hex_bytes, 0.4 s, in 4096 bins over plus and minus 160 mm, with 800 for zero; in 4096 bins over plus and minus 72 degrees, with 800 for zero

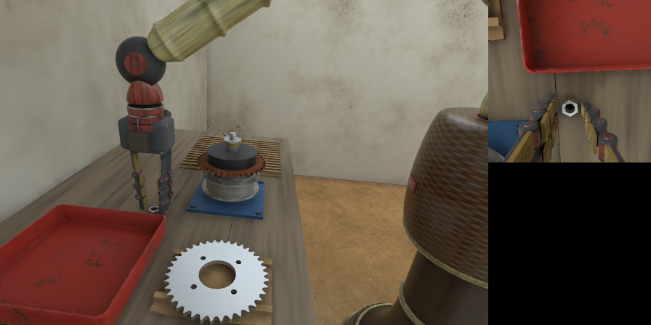R -173 321 506, 1 100 -1, -100 1 10, 33. Camera 356, 2 40 92, 100 -6 0

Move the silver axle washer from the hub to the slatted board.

7A47623F68007FC75EB70
